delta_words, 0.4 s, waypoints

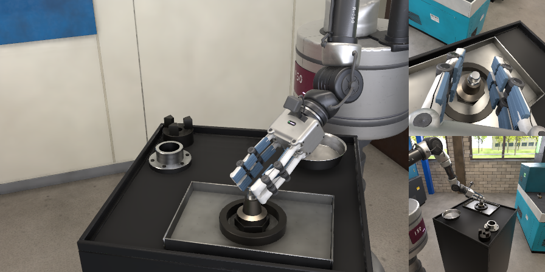R 73 487 775, -68 54 -49, -59 0 81, 44. Camera 1587, -2 45 89, 100 4 0

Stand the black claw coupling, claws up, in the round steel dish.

R left 2 up 25 away 39 tipaway 1 cw 3 tipright 1
